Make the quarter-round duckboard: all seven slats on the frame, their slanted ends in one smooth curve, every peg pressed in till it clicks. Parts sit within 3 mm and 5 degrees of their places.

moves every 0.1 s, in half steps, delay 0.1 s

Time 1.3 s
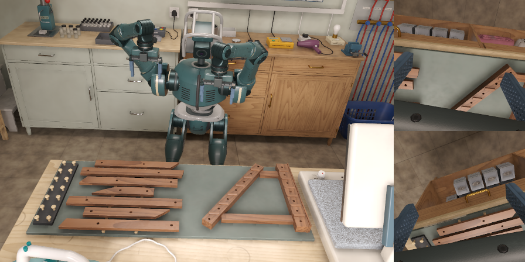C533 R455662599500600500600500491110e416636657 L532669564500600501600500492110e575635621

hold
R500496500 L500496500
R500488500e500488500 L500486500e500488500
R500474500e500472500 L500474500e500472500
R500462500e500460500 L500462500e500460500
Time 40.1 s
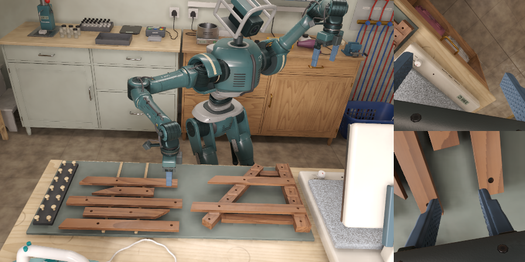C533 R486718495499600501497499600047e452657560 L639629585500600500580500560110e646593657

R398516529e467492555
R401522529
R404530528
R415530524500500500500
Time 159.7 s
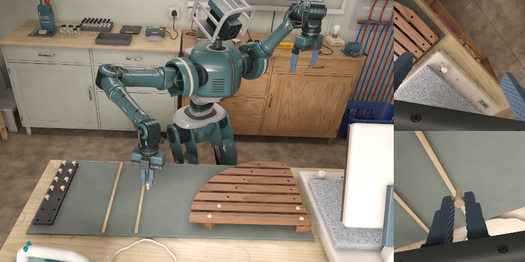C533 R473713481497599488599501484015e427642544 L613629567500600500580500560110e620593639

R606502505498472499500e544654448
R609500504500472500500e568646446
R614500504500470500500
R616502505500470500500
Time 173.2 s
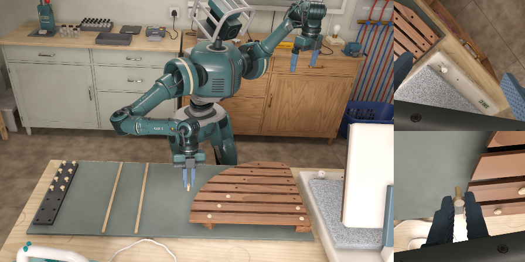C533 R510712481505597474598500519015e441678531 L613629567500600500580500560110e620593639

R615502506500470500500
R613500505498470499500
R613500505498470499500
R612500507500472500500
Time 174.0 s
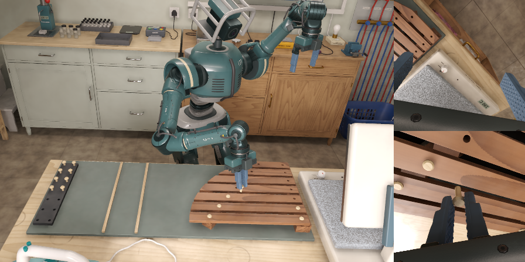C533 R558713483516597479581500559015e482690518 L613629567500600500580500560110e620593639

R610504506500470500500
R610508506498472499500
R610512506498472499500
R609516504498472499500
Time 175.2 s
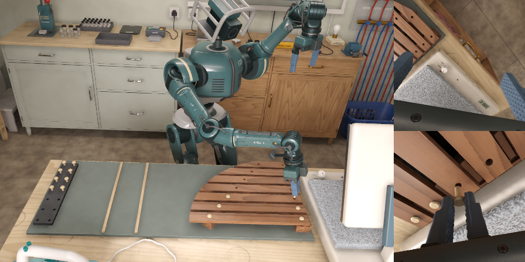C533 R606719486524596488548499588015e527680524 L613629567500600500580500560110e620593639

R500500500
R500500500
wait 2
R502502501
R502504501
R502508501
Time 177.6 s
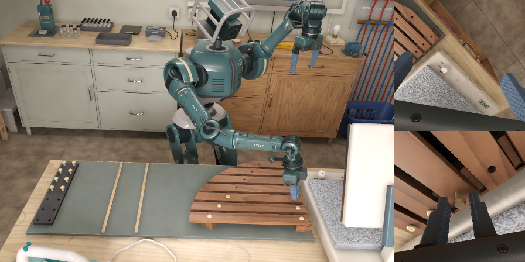C533 R607723486524596488547499588025e527682525 L613629567500600500580500560110e620593639

R497490472
R497504475
R500510490
R501522498
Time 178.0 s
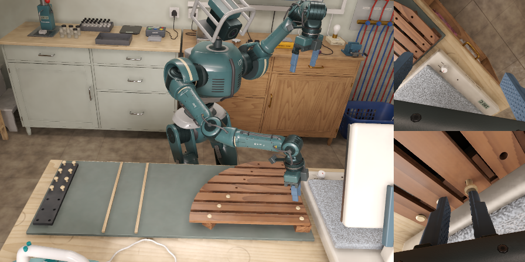C533 R606721482524596488547499588025e529678525 L613629567500600500580500560110e620593639

R500534500
R500542500
R499546502
R499548502
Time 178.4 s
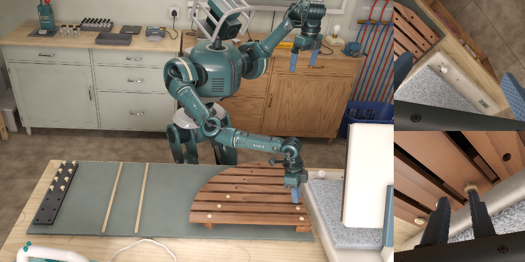C533 R606724482525596488547499588024e529679525 L613629568500600500580500560110e620593639

hold
R500534500
hold
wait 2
R500510500
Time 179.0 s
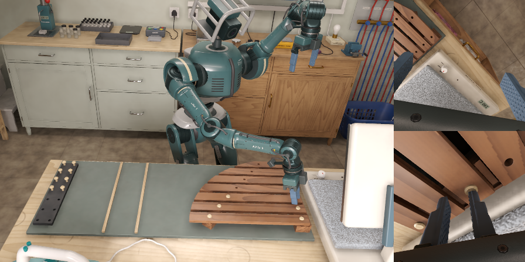C533 R606725482525596488547499588024e529680526 L613629568500600500580500560110e620593639

R497486500500502503500
R473472502500508503500
R442462503500516503500
R411476503500524503500
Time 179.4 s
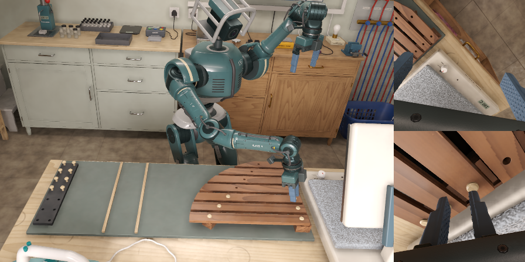C533 R603721482523597488550499586025e527680524 L613629567500600500580500560110e620593639

R396488502503528502500
R388496503505530504500
R387498505503532505500
R384502505503532505500e403522490
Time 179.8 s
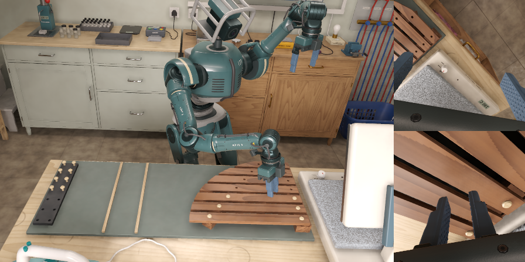C533 R581718482518597485567499574025e508687519 L613629567500600500580500560110e620593639

R384502505503532502500
R385502504505532504500
R385502504505532504500e404500503
R385502504505532504500e397488505
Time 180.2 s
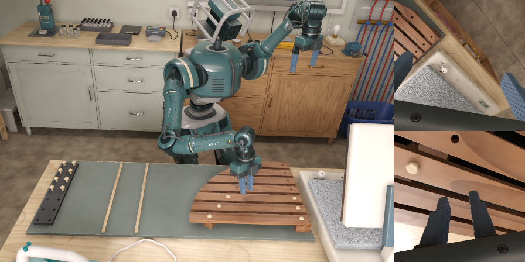C533 R557718483512598483582500557025e488692518 L613629567500600500580500560110e620593639

R384502505506530502500e397486511
R387502505506530502500e399476515
R387500505503532502500e395464519
R387500505503532502500e399460527
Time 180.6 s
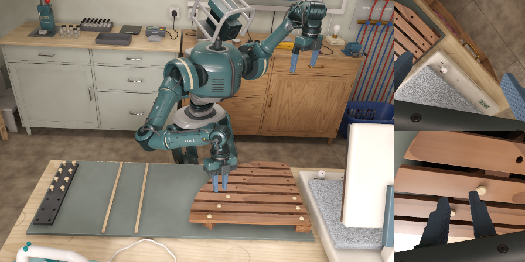C533 R532718484506598484593500537025e466688521 L613629567500600500580500560110e620593639

R387500505506530502500
R388500503506530502500
R388502503504532501500
R387502505504532501500
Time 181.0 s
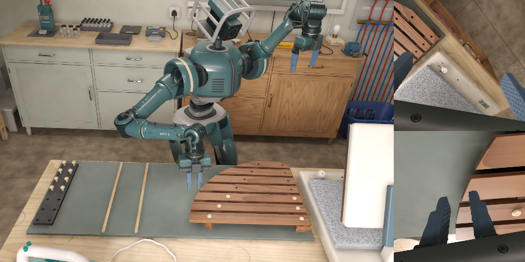C533 R508718485502599486599500514025e445679528 L613629567500600500580500560110e620593639

R388500506504530501500
R388498506504530501500
R387498505504532501500e459362555
R387498505504532498500e478380554
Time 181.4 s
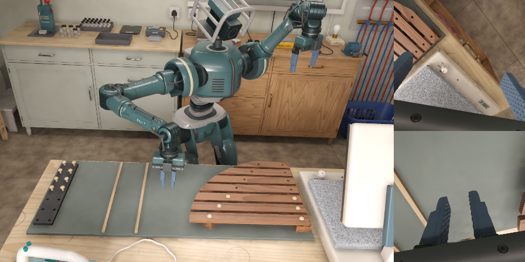C533 R485718487498599489600501492025e429656539 L613629567500600500580500560110e620593639

R388498503504532498500e486404553
R385498504503532500500e492430545
R387500505504532501500e493448541
R388500503504530498500e493464535
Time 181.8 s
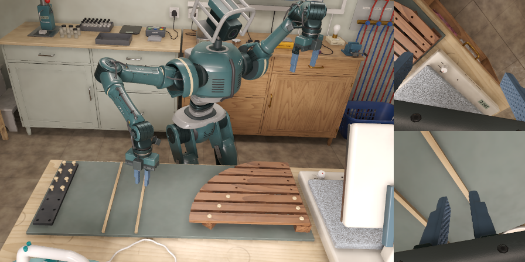C533 R461718488497600492595501469025e426635550 L613629567500600500580500560110e620593639

R389500504504530498500
R389500504503530500500
R389500504503532500500
R389502504504532498500
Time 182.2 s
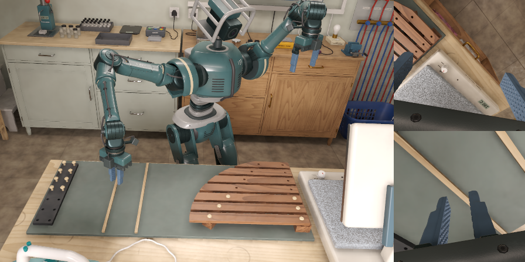C533 R437718489496600495586501448025e424629557 L613629567500600500580500560110e620593639

R389504504504530498500
R389510504504530498500
R389516504504530498500
R392522504504530498500
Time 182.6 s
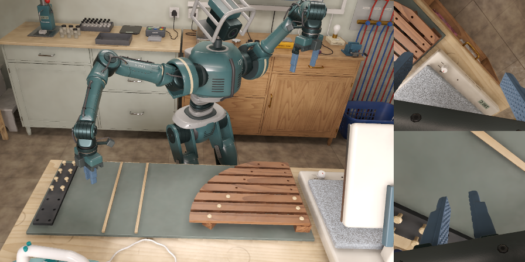C533 R413719490498600499571501430025e423631558 L613629567500600500580500560110e620593639

R398526503501528498500
R413526503501524498500
R433522501500520500500
R455516502502514501500
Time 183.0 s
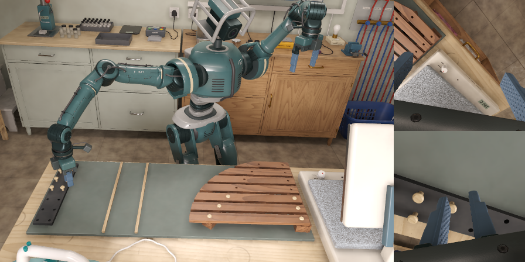C533 R394724491500600501557501418025e422639555 L613629567500600500580500560110e620593639

R472510500502508501500
R484506500500504500500
R493504499
hold
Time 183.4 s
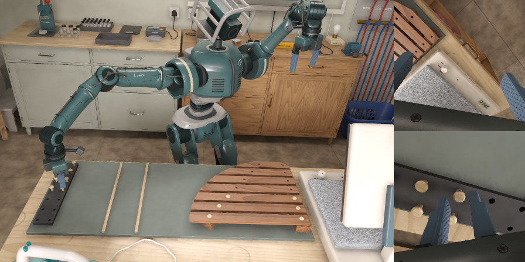C533 R388726491500600501552501414025e422643552 L613629567500600500580500560110e620593639

R500500500
hold
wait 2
R500508500
R500514500
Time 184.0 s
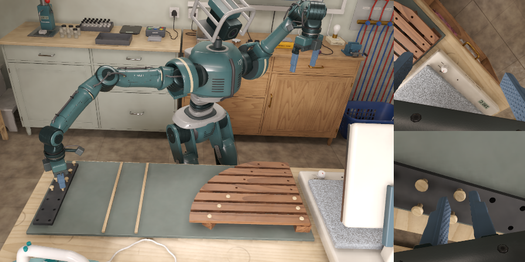C533 R388726491500600501552501415025e422643552 L613629567500600500580500560110e620593639

R501518498
R501516498
R500512500
R500506500
